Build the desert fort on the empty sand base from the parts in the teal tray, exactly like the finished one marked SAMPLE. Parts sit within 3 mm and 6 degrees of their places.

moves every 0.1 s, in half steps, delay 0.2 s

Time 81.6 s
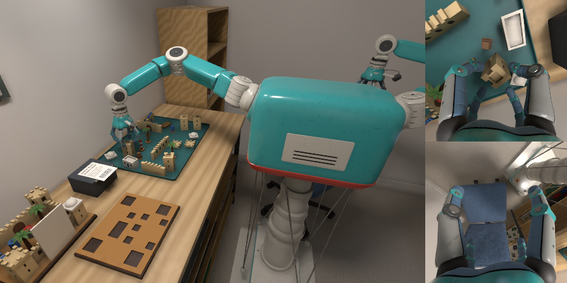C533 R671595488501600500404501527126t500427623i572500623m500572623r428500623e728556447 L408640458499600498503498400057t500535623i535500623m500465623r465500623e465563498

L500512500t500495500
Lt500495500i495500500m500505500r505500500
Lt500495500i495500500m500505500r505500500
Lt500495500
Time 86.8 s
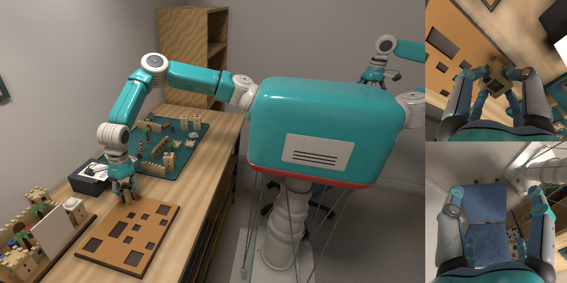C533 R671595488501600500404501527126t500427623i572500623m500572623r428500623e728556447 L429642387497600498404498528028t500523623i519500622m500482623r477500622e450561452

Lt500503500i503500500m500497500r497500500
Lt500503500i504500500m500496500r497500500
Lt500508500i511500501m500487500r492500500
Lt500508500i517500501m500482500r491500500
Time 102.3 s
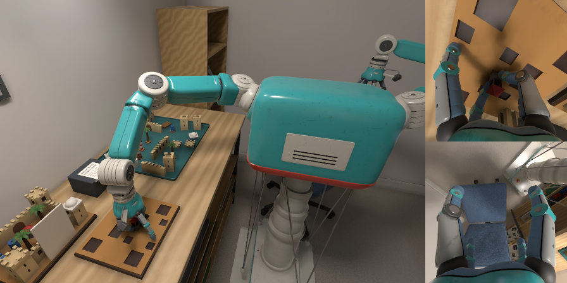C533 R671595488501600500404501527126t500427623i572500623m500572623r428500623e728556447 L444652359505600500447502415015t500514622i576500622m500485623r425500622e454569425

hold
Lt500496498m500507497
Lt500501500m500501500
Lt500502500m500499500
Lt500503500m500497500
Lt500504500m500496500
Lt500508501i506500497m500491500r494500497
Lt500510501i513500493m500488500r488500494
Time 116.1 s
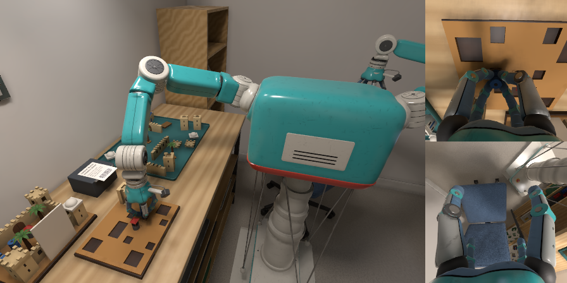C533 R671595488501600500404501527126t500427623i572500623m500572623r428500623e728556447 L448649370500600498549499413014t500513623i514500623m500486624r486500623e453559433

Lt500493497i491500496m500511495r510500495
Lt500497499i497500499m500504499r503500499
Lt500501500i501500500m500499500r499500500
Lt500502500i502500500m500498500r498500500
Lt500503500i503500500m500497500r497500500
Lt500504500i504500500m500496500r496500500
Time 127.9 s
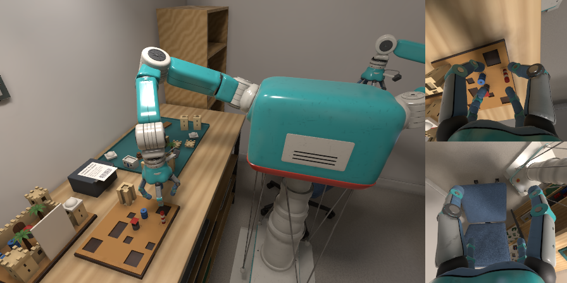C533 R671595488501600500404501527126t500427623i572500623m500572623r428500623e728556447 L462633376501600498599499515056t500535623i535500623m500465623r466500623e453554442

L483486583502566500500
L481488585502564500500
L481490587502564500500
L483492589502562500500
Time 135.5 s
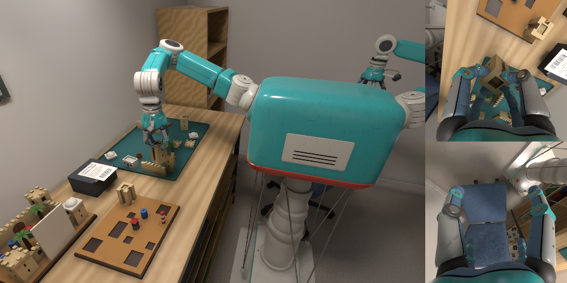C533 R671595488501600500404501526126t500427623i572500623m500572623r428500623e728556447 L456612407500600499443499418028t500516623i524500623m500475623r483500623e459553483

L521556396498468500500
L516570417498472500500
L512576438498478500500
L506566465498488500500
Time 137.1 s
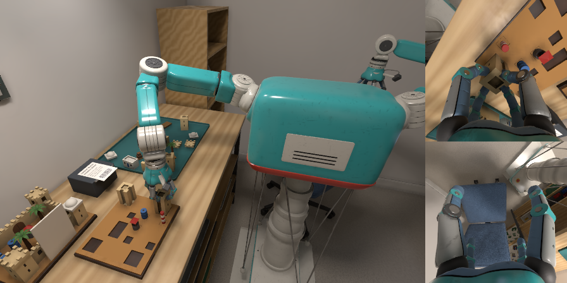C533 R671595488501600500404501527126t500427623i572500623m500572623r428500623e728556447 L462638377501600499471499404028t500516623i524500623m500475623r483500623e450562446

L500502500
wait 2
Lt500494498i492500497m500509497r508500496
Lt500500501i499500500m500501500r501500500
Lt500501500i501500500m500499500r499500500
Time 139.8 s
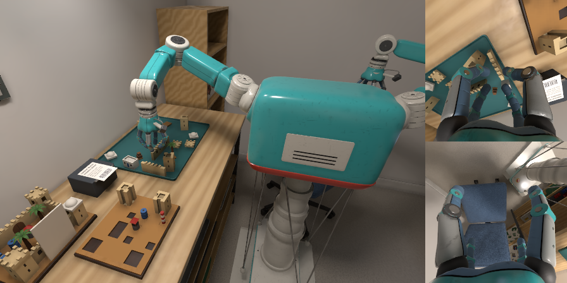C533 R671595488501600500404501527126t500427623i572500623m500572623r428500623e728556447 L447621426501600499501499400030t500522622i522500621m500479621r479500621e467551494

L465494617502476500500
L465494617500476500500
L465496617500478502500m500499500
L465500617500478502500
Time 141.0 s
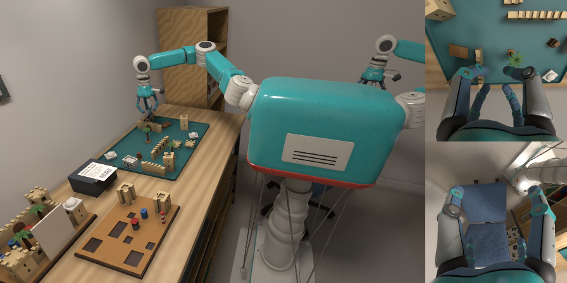C533 R671595488501600500404501527126t500427623i572500623m500572623r428500623e728556447 L423622503500600498548499412037t500525623i525500623m500475623r475500623e493561521

L468530609500478500500
L470538595502480500500
L477540570502486502500
L485536540502492502500
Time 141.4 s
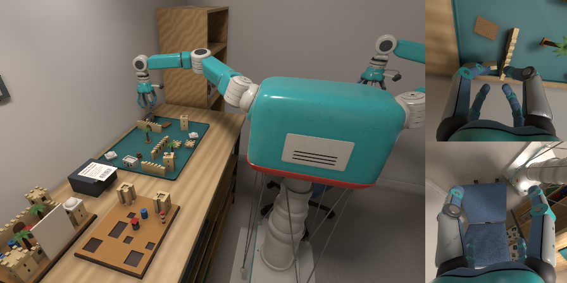C533 R671595488501600500404501527126t500427623i572500623m500572623r428500623e728556447 L415627527500600498561498421037t500525623i525500623m500475623r475500623e487569519

L494524517
L497510504
hold
hold
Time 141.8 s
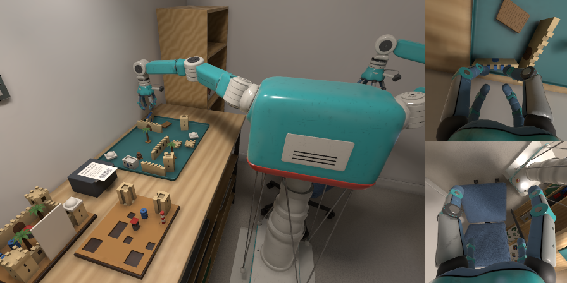C533 R671595488501600500404501527126t500427623i572500623m500572623r428500623e728556447 L412635538499600498567499426037t500525623i525500623m500475623r475500623e481576516

hold
L500510498
L500524498
L500544498500500498500
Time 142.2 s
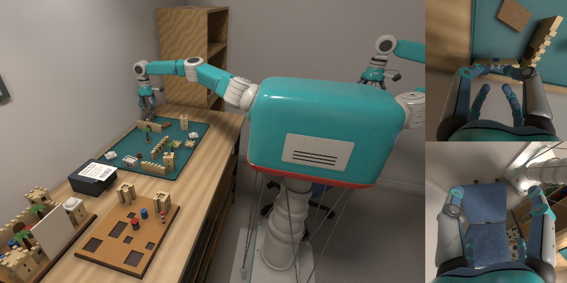C533 R671595488501600500404501527126t500427623i572500623m500572623r428500623e728556447 L412636538499600499567500425037t500525623i525500623m500475623r475500623e481577516

L500554498
L500546498
L502530500t500495500i496500500m500504500r504500500
L500516500t500494500i495500500m500505500
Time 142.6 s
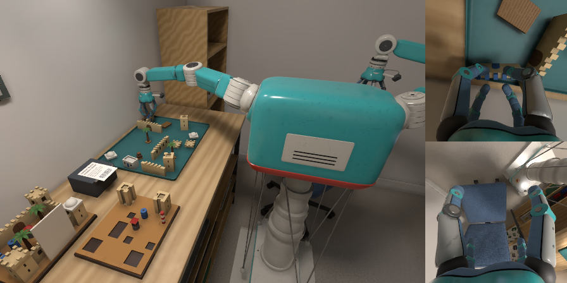C533 R671595488501600500404501526126t500427623i572500623m500572623r428500623e728556447 L412646538500600499567499425037t500525623i525500623m500475623r475500623e480582515

L500508498t500494500m500505500r505500500
L500502498t500494500i495500500m500505500r505500500
Lt500494500i495500500m500505500r505500500
Lt500494500i495500500m500505500r505500500
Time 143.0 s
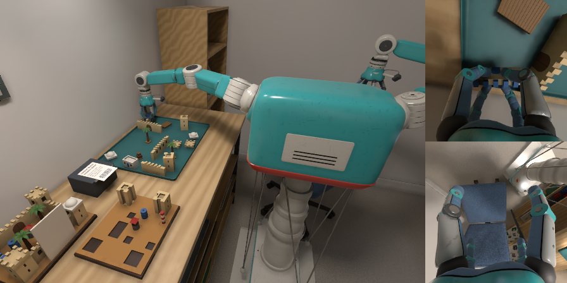C533 R671595488501600500404501527126t500427623i572500623m500572623r428500623e728556447 L412650538500600499567499425027t500519623i520500623m500479623r479500623e480585515

Lt500494500i495500500m500505500r505500500
Lt500499499i495500500m500503500r500500499
Lt500497498i498500499m500503499r503500499
Lt500493496i492500496m500509496r509500496
Lt500488494i487500493m500515492r516500493
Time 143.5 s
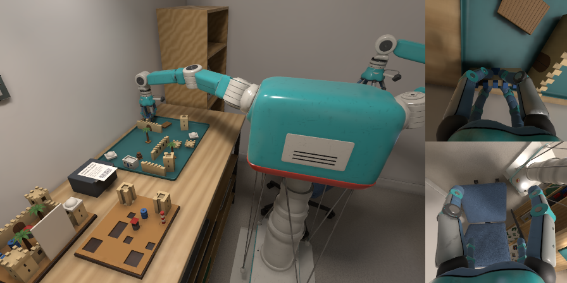C533 R671595488501600500404501527126t500427623i572500623m500572623r428500623e728556447 L412649538500600499567499425018t500515624i516500624m500483624r483500624e480585515

L500494498t500486493i484500491m500518490r518500491
L500478498
L499454496t500488494
L503426479500494500500m500516492
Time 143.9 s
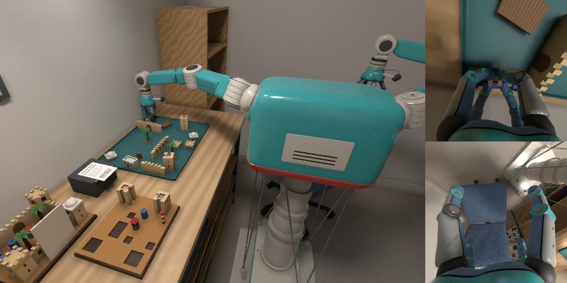C533 R671595488501600500404501527126t500427623i572500623m500572623r428500623e728556447 L412649538500600499567499425015t500513623i514500623m500485623r484500623e480585515

L508408457500490500500
L515410429500484500500
L518424407500478500500
L520438392500474500500
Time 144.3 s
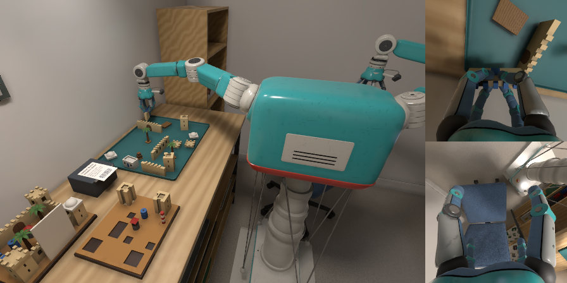C533 R671595488501600500404501527126t500427623i572500623m500572623r428500623e728556447 L413636534500600499569499428015t500513623i514500622m500485623r485500623e483576517

L522450386500472500500
L521460382498470500500
L523466380498470498500
L523472380500470498500
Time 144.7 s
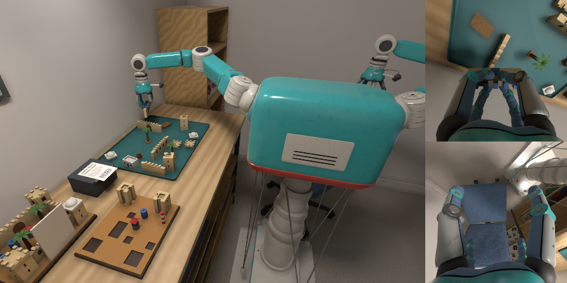C533 R671595488501600500404501527126t500427623i572500623m500572623r428500623e728556447 L418622512499600500581500442015t500513623i514500622m500485623r485500623e490565520

L523476380500470498500
L523478378498470500500
L522482376498470500500
L524486376500470498500
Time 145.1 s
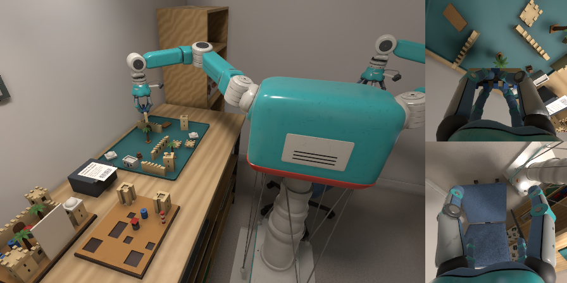C533 R671595488501600500404501527126t500427623i572500623m500572623r428500623e728556447 L423616487500600500592500462015t500513623i514500622m500485623r485500623e489561518

L525490378500470498500
L523492378500470500500
L523492378500470500500
L524496376500470498500
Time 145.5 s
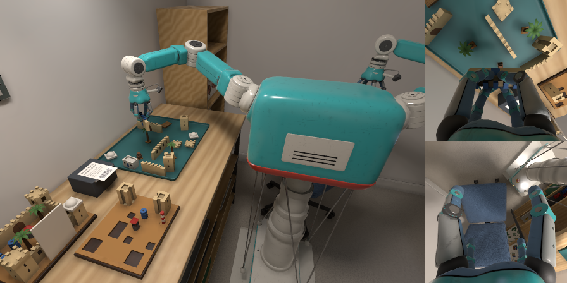C533 R671595488501600500404501526126t500427623i572500623m500572623r428500623e728556447 L429613461501600500599499483015t500513623i514500622m500485623r485500623e480558512

L524500376498470498500
L523502378498470500500
L523504380500470500500i486500493m499516492
L525508378500470500500m499516492
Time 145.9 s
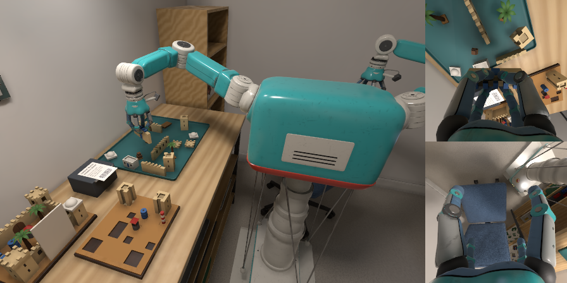C533 R671595488501600500404501526126t500427623i572500623m500572623r428500623e728556447 L434613434501600500600499506015t500513623i514500622m500485623r485500623e468557499

L525512378500470500500m499516492
L523518380498470500500m499516491
L521524382498472500500m499516491
L521534394500474500500m499516491
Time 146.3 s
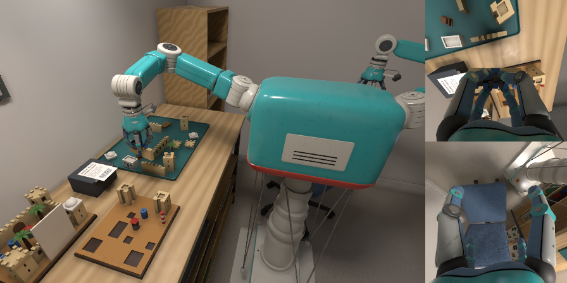C533 R671595488501600500404501527126t500427623i572500623m500572623r428500623e728556447 L440615409501600501596499528015t500513623i514500622m500485623r485500623e457556479

L518540409500478500500m499516492
L512540440498486500500m498516492
L506534471498492500500m498516492
L501520492i486501492m498516491r517501491
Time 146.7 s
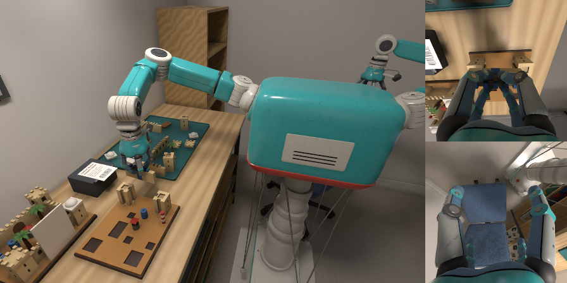C533 R671595488501600500404501526126t500427623i572500623m500572623r428500623e728556447 L445622386501600501589499546014t500513623i514500622m500485623r485500623e451557457

Li486501492m498516491r517501491
Li486501492m498516491r517501491
Li486501493m498516492r517501491
Li486501493m498516492r517501491
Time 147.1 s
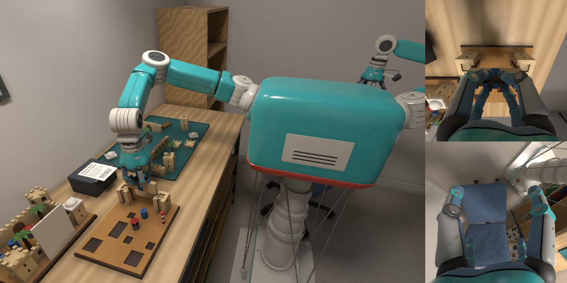C533 R671595488501600500404501527126t500427623i572500623m500572623r428500623e728556447 L446627382501600500587499549014t500513623i514500622m500485623r485500623e451558453

Li486501493m498516492r517501491
L500500500500500498500i486501493m498516492r517501491
L500504500498500496500i486501492m498516491r517501491
L498512502496500499500i486501492m498516491r517501491
L500520502i486501492m498516491r517501491
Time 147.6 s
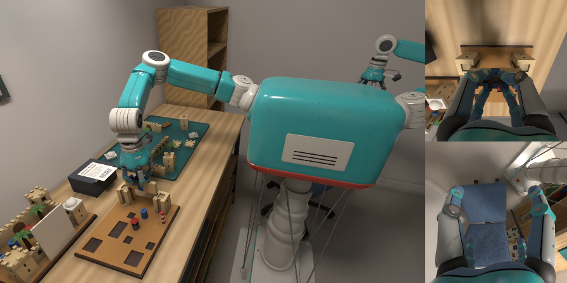C533 R671595488501600500404501527126t500427623i572500623m500572623r428500623e728556447 L446627382502600500587499549015t500513623i514500622m500485623r485500623e451558453

L500518500i486501493m498516492r517501491
L500510500i487501493m498516492r517501491
Li486501493m498516492r517501491
L500498500i486501493m498516492r517501491
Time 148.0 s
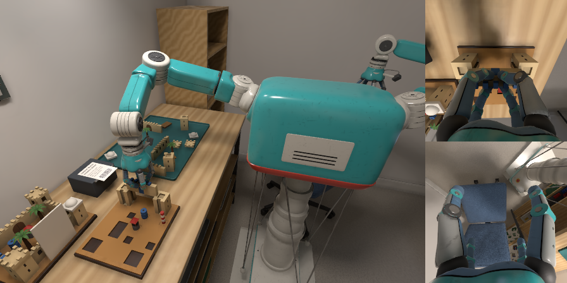C533 R671595488501600500404501527126t500427623i572500623m500572623r428500623e728556447 L446631382502600498587499549014t500513623i514500622m500485623r485500623e451559453

Li486501493m498516492r517501491
L500502498i486501493m498516492r517501491
L502510500i486501492m498516491r517501491
L502522500i486501492m498516491r517501491
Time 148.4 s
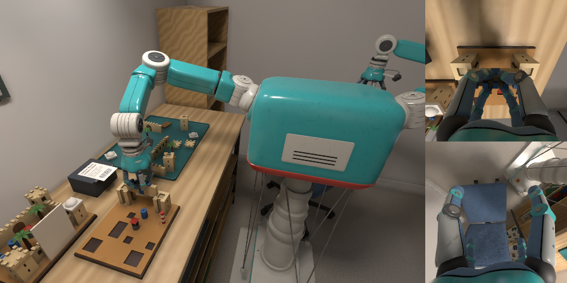C533 R671595488501600500404501527126t500427623i572500623m500572623r428500623e728556447 L446631382502600498587499549015t500513623i514500622m500485623r485500623e451559453

L500532500i486501493m498516492r517501491
L500538500i486501493m498516492r517501491
L500538500i487501493m498516492r517501491
L500536500i486501493m498516492r517501491
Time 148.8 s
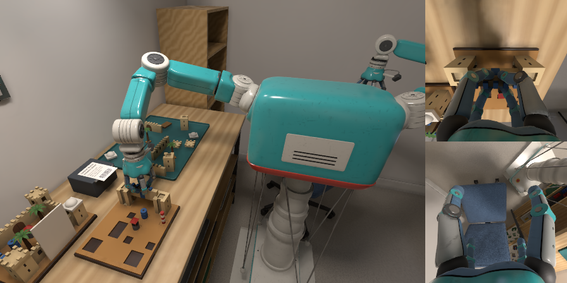C533 R671595488501600500404501527126t500427623i572500623m500572623r428500623e728556447 L446637382502600498587499549014t500513623i514500622m500485623r485500623e451560452

L500530500i486501493m498516492r517501491
L500522500i486501493m498516492r517501491
L500512500i486501492m498516491r517501490
L500506500i486501493m498516491r517501491
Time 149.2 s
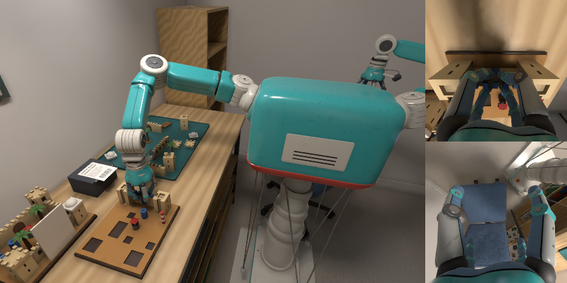C533 R671595488501600500404501527126t500427623i572500623m500572623r428500623e728556447 L446645382502600498587499549015t500513623i514500623m500485623r485500623e450561450

Li486501493m498516491r517501491
Li487501493m498516492r517501491
Li487501493m497515492r517501491
Li487501493m497515492r517501491
Lt500494497i493501497m499508496r509501496
Lt500501500i499500500m500501500r501500500
Lt500502500i501500500m500499500r499500500
Lt500503500i503500500m500498500r498500500
Lt500503500i504500500m500497500r497500500
Lt500509500i508500500m500492500r492500500
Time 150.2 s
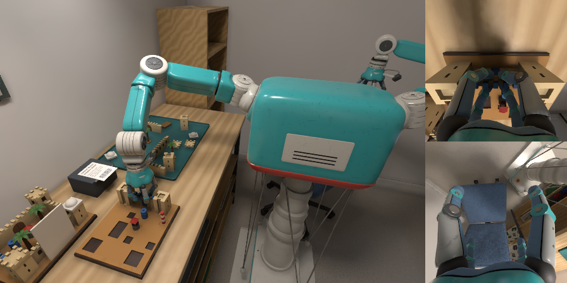C533 R671595488501600500404501527126t500427623i572500623m500572623r428500623e728556447 L446646382502600498587499549018t500515623i515500623m500483623r483500623e450562449

Lt500510500i511500500m500489500r489500500
Lt500507500i507500500m500492500r492500500
Lm500497500r497500500
Lr501500500
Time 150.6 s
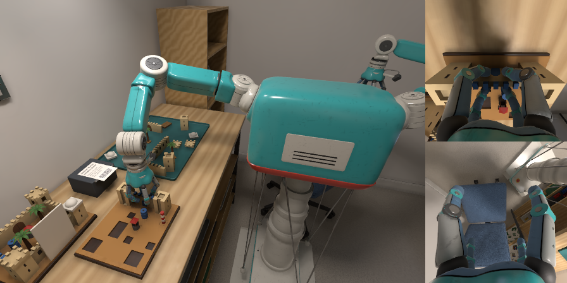C533 R671595488501600500404501527126t500427623i572500623m500572623r428500623e728556447 L446646382502600498587499549035t500524623i523500623m500476623r475500623e450562449

L500486500t500508500i508500500m500493500r493500500
L500466502t500510500i510500500m500491500r491500500
L503444520500508500500
L504428548500522500500
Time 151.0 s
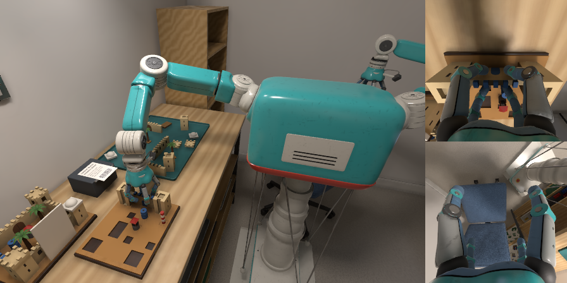C533 R671595488501600500404501527126t500427623i572500623m500572623r428500623e728556447 L446644383502600498587499549044t500529624i528500623m500472623r472500623e450562449

L508428576500534500500
L510438593500540500500
L509452604502544500500
L510462608502546498500
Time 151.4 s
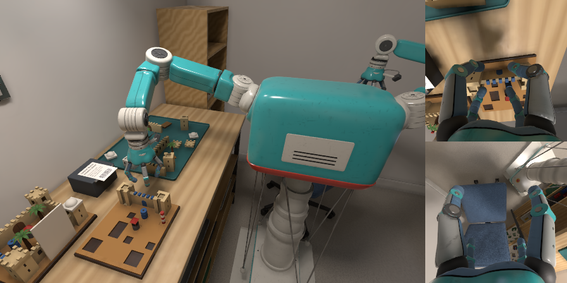C533 R671595488501600500404501527126t500427623i572500623m500572623r428500623e728556447 L447630395502600497595500532056t500535624i535500623m500465623r465500623e452558463

L512470609502548498500
L512476611502548500500
L510480612502546500500
L510484612502546500500e575500593
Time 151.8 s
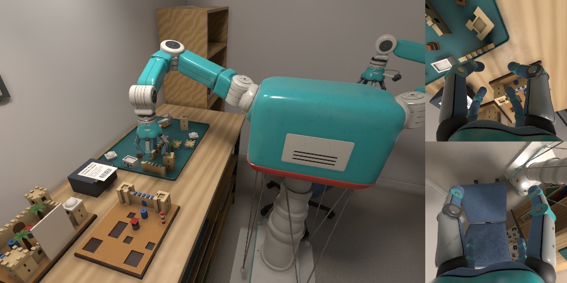C533 R671595488501600500404501527126t500427623i572500623m500572623r428500623e728556447 L449623418501600497600499498057t500535624i535500623m500465623r465500623e460555486

L512488611502546498500e582502586
L515490613502546498500e591500577
L515492613502546500500
L515494613502546500500
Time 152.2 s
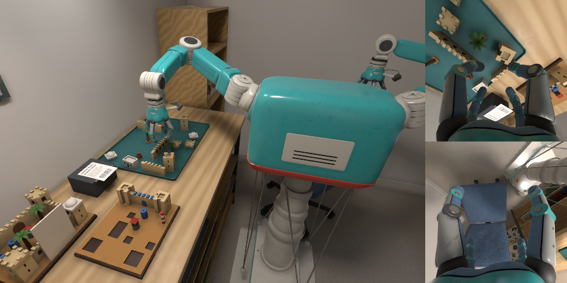C533 R671595488501600500404501527126t500427623i572500623m500572623r428500623e728556447 L451620442501600497593498464057t500535624i535500623m500465623r465500623e477554507

L517496613502546500500
L516500611502546500500
L518502611502546500500
L519504613502546500500
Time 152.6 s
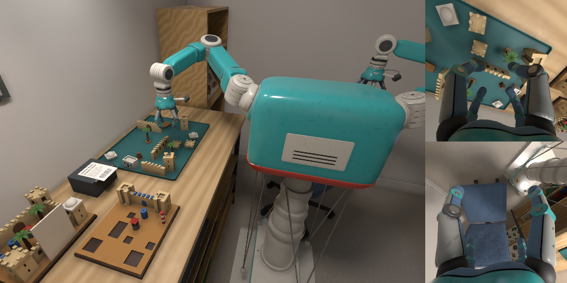C533 R671595488501600500404501527126t500427623i572500623m500572623r428500623e728556447 L454620467500600498576499435057t500535624i535500623m500465623r465500623e499554521

L519508613502548500500
L520512610502548500500
L520516608502546500500
L520522608502546500500
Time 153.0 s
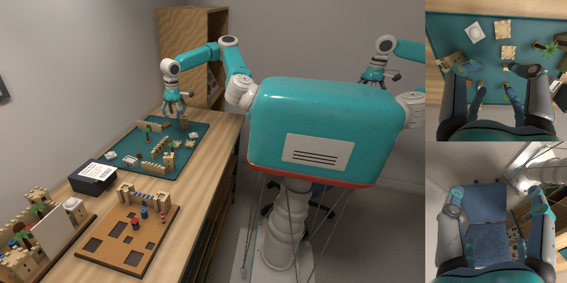C533 R671595488501600500404501527126t500427623i572500623m500572623r428500623e728556447 L458622492500600498548499413057t500535624i535500623m500465623r465500623e519555526

L519530602502544500500
L518538590500540500500e531518502
L513542567500530500500e521520503
L507540537502518500500
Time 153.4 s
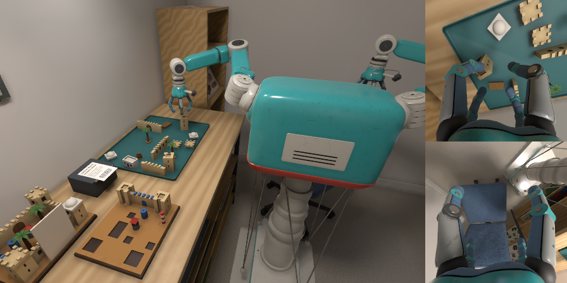C533 R671595488501600500404501527126t500427623i572500623m500572623r428500623e728556447 L462628515500600499517499401057t500535624i535500623m500465623r465500623e531559528

L502528516502508500500
L501512504
hold
hold
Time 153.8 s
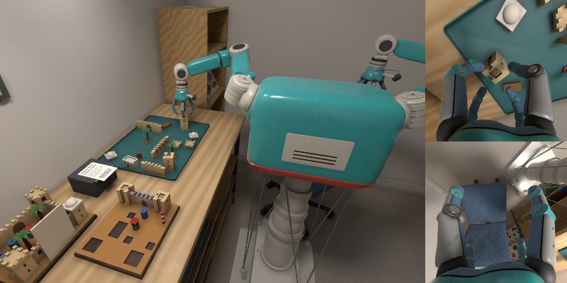C533 R671595488501600500404501527126t500427623i572500623m500572623r428500623e728556447 L463635522500600499505499400057t500535624i535500623m500465623r465500623e534564528

hold
L500514498
L500530498
L500536498
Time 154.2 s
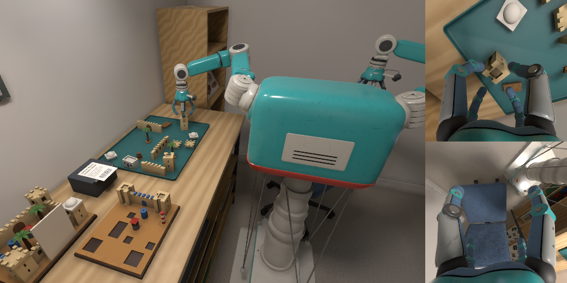C533 R671595488501600500404501527126t500427623i572500623m500572623r428500623e728556447 L463636522499600499505499400057t500535624i535500623m500465623r465500623e533564529

L500532498t500495500i496500500m500504500r504500500
L500522498t500494500i495500500m500505500r505500500
L500512498t500494500m500505500r505500500
L500504498t500494500i495500500m500505500r505500500
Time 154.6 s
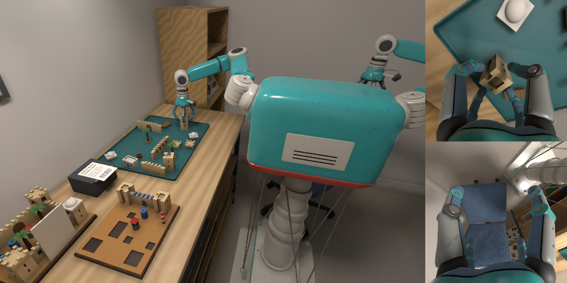C533 R671595488501600500404501527126t500427623i572500623m500572623r428500623e728556447 L463643522500600499505499400053t500533624i534500623m500466623r466500623e533568529

Lt500494500i495500500m500505500r505500500
Lt500494500m500505500r505500500
Lt500494500i495500500m500505500r505500500
Lt500494500i496500500m500505500r505500500
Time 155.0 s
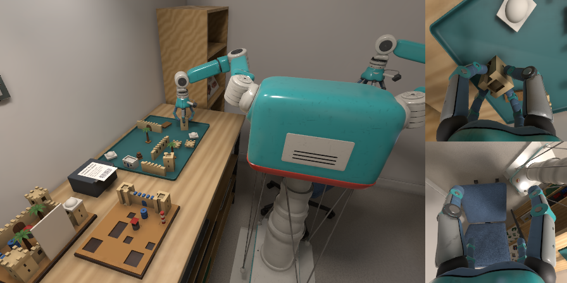C533 R671595488501600500404501527126t500427623i572500623m500572623r428500623e728556447 L463645522500600499505499400040t500526624i528500623m500472623r472500623e532569529

Lt500494500i495500500m500505500r505500500
Lt500499499i501500500m500505500r501500500
Lm500506500
Lt500494498i495500499m500504499r506500498
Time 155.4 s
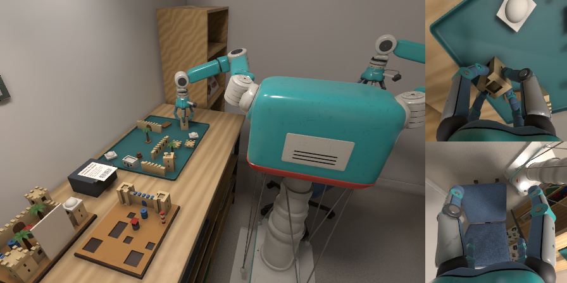C533 R671595488501600500404501527126t500427623i572500623m500572623r428500623e728556447 L463644522499600499505499400031t500521624i525500624m500477624r475500624e532569529

Lt500489496i488500496m500509496r513500495
L500494498t500485494i482500493m500515492r518500492
L500478498t500485494i483500493m500517492r519500492
L497454492t500485493m500516492
L492426471500502502500m500515493
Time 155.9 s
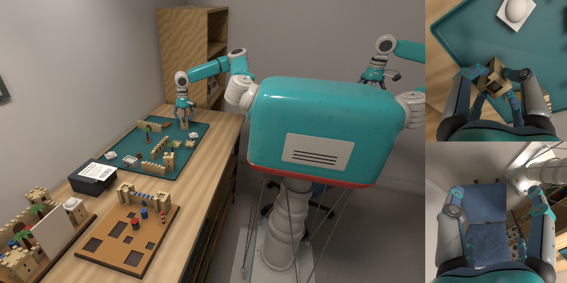C533 R671595488501600500404501527126t500427623i572500623m500572623r428500623e728556447 L463644522500600499505499400028t500521624i523500623m500479623r476500623e532569529

L485410444500504500500t500487494i488500495m500512494r516501493
L477414414500506500500t500489495i492501497m500509496r513501495
L470428395500508500500t500488495i491501497m500510496r514501495
L467442385500508500500i492501497m499509496r513501495e440450486
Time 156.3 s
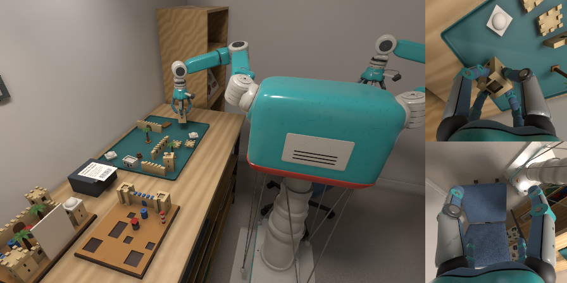C533 R671595488501600500404501527126t500427623i572500623m500572623r428500623e728556447 L461628514499600499503499400028t500521624i522500622m500480622r476500623e532561528

L466452379500508498500t500488495i491501497m499509496r513501495e423456482
L464462376500508498500t500487494i489501495m499511495r515501494e412462477
L463468374498508500500t500486494i489501495m499512495r516502494e407466470
L465474371498508500500i487501494m499514494r517502492
